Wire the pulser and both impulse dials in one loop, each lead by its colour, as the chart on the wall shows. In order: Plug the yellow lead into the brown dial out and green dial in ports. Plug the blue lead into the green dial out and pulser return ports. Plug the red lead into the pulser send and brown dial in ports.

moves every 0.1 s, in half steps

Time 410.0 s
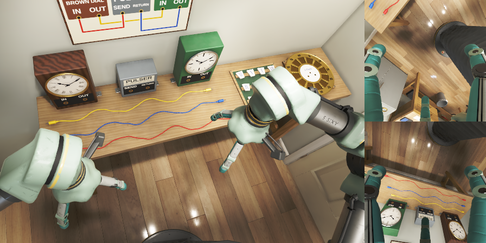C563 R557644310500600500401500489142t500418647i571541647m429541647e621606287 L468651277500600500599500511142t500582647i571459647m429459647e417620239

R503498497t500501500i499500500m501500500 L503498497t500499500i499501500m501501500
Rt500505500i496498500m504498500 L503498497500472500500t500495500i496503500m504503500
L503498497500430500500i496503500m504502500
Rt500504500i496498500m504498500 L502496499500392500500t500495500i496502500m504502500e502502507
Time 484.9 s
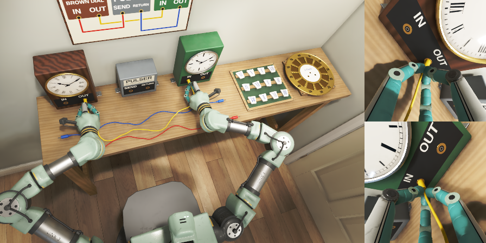C563 R545736411471534589511594468000t500489644i503506646m495504646e629712336 L435735375472536589489407534000t500503644i509497646m492497647e402711273

Rt500505498i489489491m513492491
Rt500503499i491491493m511493493
hold
L501496494
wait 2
Lt500495497i486504492m515507491
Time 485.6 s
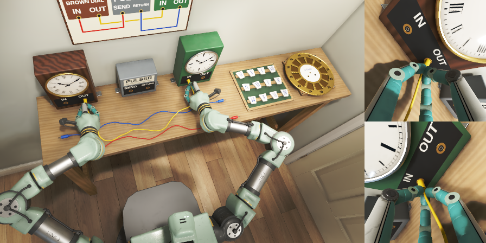C563 R546736411471534589511594467000t500488644i503506646m495503646e630712336 L435734375472536589489407534000t500503643i508499645m492498646e402711273

Lt500495497i486505492m516506491
Lt500493496i484506490m517507489
Lt500504503i498498501m503499500
Lt500505500i502495500m498496500
Li502495500m498496500
Lt500505500i502496500m497496500
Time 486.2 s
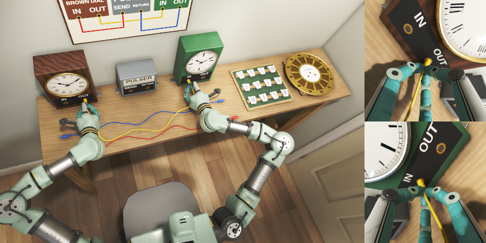C563 R545736411471534589511594467000t500488644i503506646m495503646e630712336 L435734375472536589489407534005t500507644i511494646m490495647e402711273

Lt500505500i503497500m497497500
Lt500505500i503498500m497498500
Lt500506500i504498500m496498500
Lt500507501i504498500m496498500
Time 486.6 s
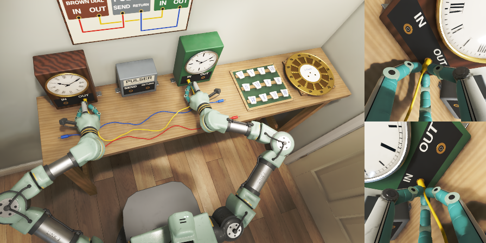C563 R545736411471534589511594467000t500488644i503506646m495503646e630712336 L435734375472536589489407534014t500513644i514492646m487492647e402711273

Lt500508501i504497500
Lt500508501i503498500m497498499
Lt500509501
Lt500509501
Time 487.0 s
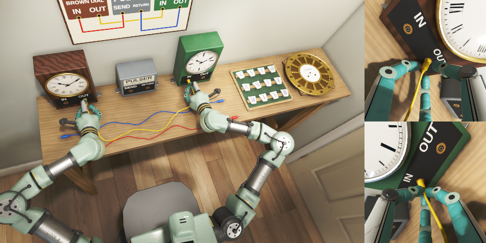C563 R545736411471534589511594467000t500488644i503506646m495503646e630712336 L435734375472536589489407534027t500525645i518490646m483490646e402711273

Lt500509501m499499500
Lt500510501
Lt500510501
Rt500495499i503502500m497502500 Lt500508500
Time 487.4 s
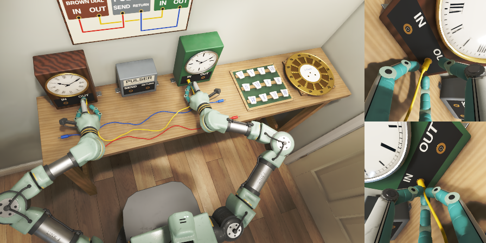C563 R545736411471534589511594467001t500488644i504506646m495503646e630712336 L435734375472536589489407534036t500536647i518489647m482490646e402711273

Ri504502500m496502500
Rt500495499 Lt500502500
Rt500495499i504502500m496502500
Rt500493501i504502500m496502500
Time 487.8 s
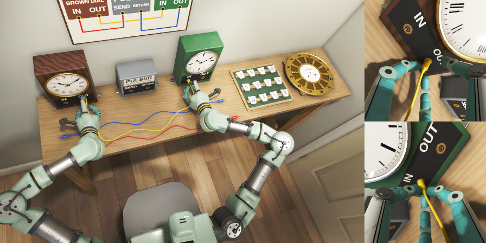C563 R545736411471535589511594467010t500483642i507508646m491505646e629712336 L435734375472536589489407534038t500540647i518489647m482490646e402711273

Rt500490503i504501500
Rt500488504i505500500m496502500
Rt500488503i505500500m496502500
Rt500490501i505501500m496502500
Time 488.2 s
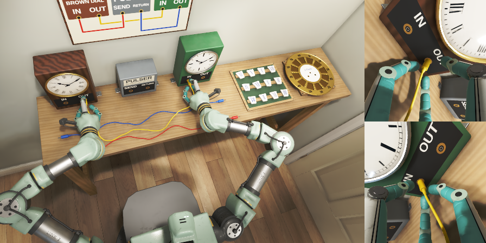C563 R545736411471535589511594467027t500468646i513508646m486508646e629712336 L435734375472536589489407534038t500540647i518489647m482490646e402711273

Rt500491501i506502501m495503501
Rt500494500
Rt500497500
Rm499501500
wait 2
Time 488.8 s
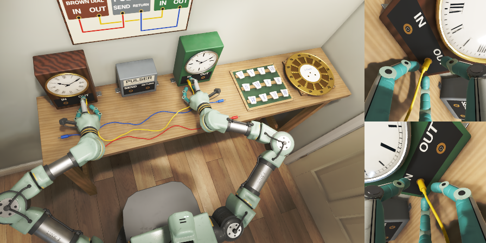C563 R545736411471535589511594467038t500461647i518510647m482510647e629712336 L435734375472536589489407534038t500540647i518489647m482490646e402711273

R504492487 L504492487
R509486473 L506488475
R515476456496506499500 L511478457496496499500
R523468445490512498500 L511470445492490497500
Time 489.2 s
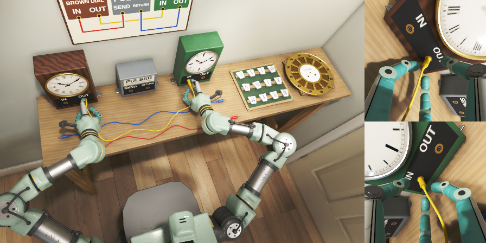C563 R547734406472536589510593466038t500461647i518510647m482511647e631711334 L436733371471537588489407535038t500540647i518489647m482490646e402710271

R527462446482522497500 L510466443485480493500
R530462452475530494500 L505466446479470490500
R531464463470536495500 L501468456475466490500
R531468471468538495500 L496472461474462487500
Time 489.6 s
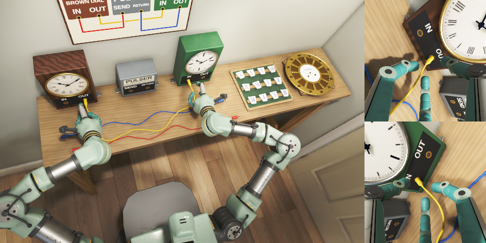C563 R553728399487548587506588453038t500461647i518510647m482511647e629702331 L437728362460548578478412542038t500540647i518489647m482490646e406700271

R530472479468538497500e453436488 L493476466474462486500
R529476485468538499500 L493480470476462484500
R526480490467540501500 L490482476476464484500
R525484494469540503500 L489486482477464482500
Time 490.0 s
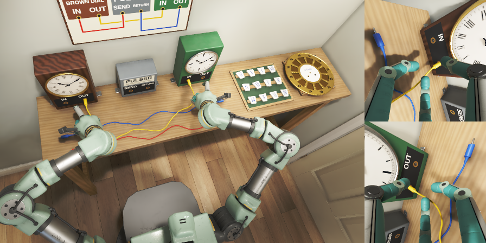C563 R557726397504561579496579439038t500461647i518510647m482511647e622693329 L436726358451560563463420547038t500540647i518489647m482490646e413692273

R524490500469540505500 L486488486479462480500
R524492504471538505500 L486492487479462478500
R523496506470538507500 L486494489481462479500
R523498508470538509500 L483496491482464477500
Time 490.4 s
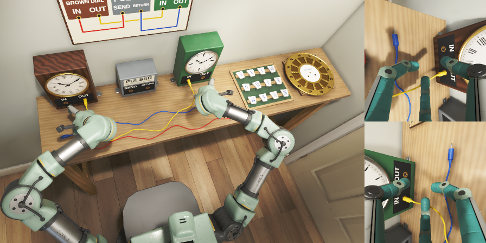C563 R562725397519576562477565428038t500461647i518510647m482511647e615688330 L433725355447574542442433546038t500540647i518489647m482490646e419688276

R525500510470538511500 L483500493484464477500
R524502512471538513500 L481500495484464475500
R524502512473538514500 L480502497486464475500
R526502513473538516500 L479500494486464473500
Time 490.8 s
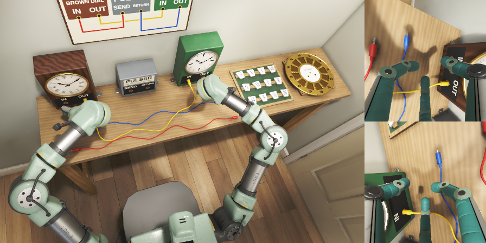C563 R566726399525586544457550425038t500461647i518510647m482511647e609687332 L430726354452584524425446537038t500540647i518489647m482490646e422687279

R527502511475538516500 L479502494488462474500
R527504509475538518500 L479502494490462474500
R527506509477538518500 L479504494492464474500
R527506507476538520500 L479504492492464472500
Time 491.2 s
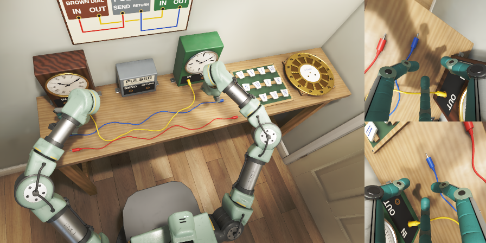C563 R571728400523594525437534431038t500461647i518510647m482511647e604688334 L427727353461592510411460523038t500540647i518489647m482490646e425688282

R530508505478538523500 L477506490495464471500
R530510503480538523500 L480508488497464471500
R530514501482538525500 L480510487497462471500
R531518499484538526500 L480512485499462471500
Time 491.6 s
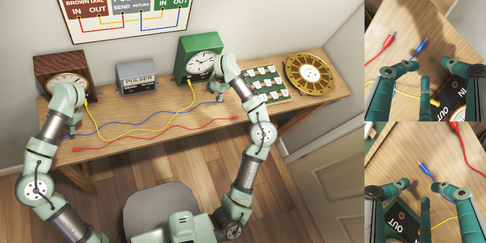C563 R575730401514599510419517443038t500461647i518510647m482511647e602690337 L424728351476597501403476504038t500540647i518489647m482490646e424690284

R533520499484538526500 L478514484501462472500
R531520497486536526500 L481516483503464472500
R529518497488534524500 L481518481503464470500
R523514494490528521500 L481520479505464470500
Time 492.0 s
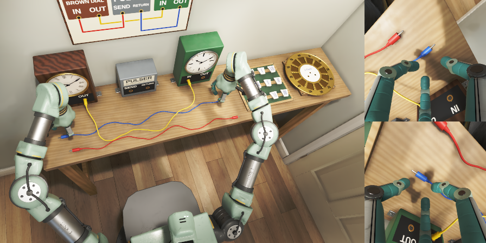C563 R580734401500600500408500460038t500461647i518510647m482511647e606695338 L421732349493600499402492483038t500540647i518489647m482490646e419694283

R515508496496518513500 L483516481504468474500
L487514484505474481500
R503498496 L492508488504484487500
hold
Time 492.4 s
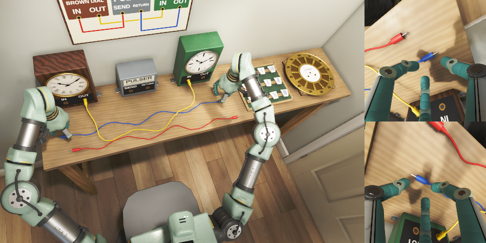C563 R581735401496600499406496466038t500461647i518510647m482511647e609697339 L419734347503600502405504469038t500540647i518489647m482490646e413699279

R501498496500500500500
hold
R500498498
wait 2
R499506496500502500500 L503512496
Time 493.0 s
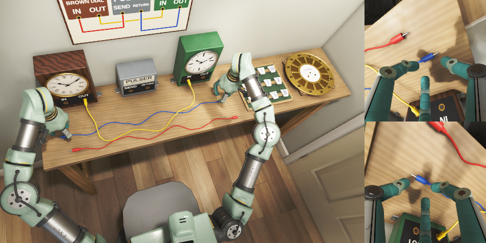C563 R581735401496600499406495466038t500461647i518510647m482511647e609697339 L419734347504600502405505469038t500540647i518489647m482490646e412699279

R499514494500504500500 L505524495498498500500
R497522491500506500500 L507536493
R497522491 L507536495
R499516494500504500500 L505532495
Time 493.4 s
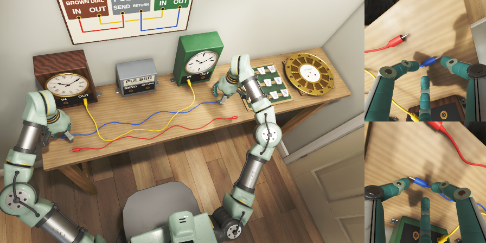C563 R581738400496600499405496468038t500461647i518510647m482511647e611698339 L420739346504600501405504468038t500540647i518489647m482490646e410702279

L501526496
L500520498
L500516498
hold
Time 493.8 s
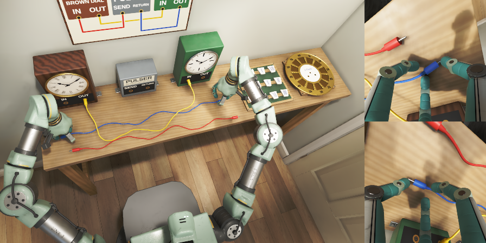C563 R581739400496600499405496469038t500461647i518510647m482511647e612699339 L420743346504600501405504468038t500540647i518489647m482490646e408705278

Lt500499500
hold
L500502498500500500500
hold
Lt500499501
Li496502501m504502501
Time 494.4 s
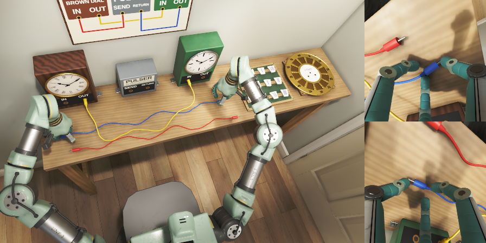C563 R581739400496600499405495469038t500461647i518510647m482511647e612699339 L420743346503600501405504468038t500539647i518489647m482490646e408705278

hold
hold
Lt500499500i497502500m504502500
Li497502500m503502500
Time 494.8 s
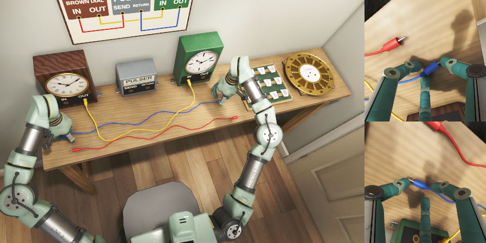C563 R581739400496600499405495469038t500461647i518510647m482511647e612699339 L420743346503600501405503468031t500539647i514492648m487492648e408705278

Lt500500499i497502500m503502500
Li496502500m504503500
Li496503499m504503499
Lt500500499i496502500m504503499
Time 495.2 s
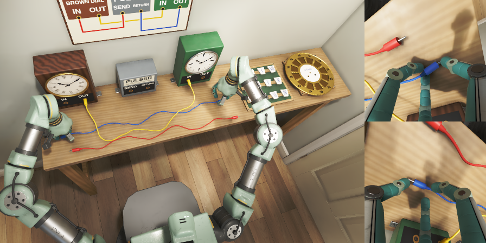C563 R581739400496600499405495469038t500461647i518510647m482511647e612699339 L420743346504600501405504468026t500540646i510494647m490495647e408705278

Lt500499500i496502500m505503499
Li496502500
Lt500497501i495503499m505502499
Li494503497m505502498
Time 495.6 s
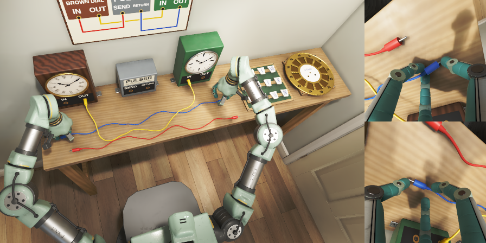C563 R581739400496600499405495469038t500461647i518510647m482511647e612699339 L420743346504600501405504468022t500540646i508495648m493496647e408705278

Lt500496501i493504496m505502497
hold
Lt500501500i500500499m499499500
Lt500502499
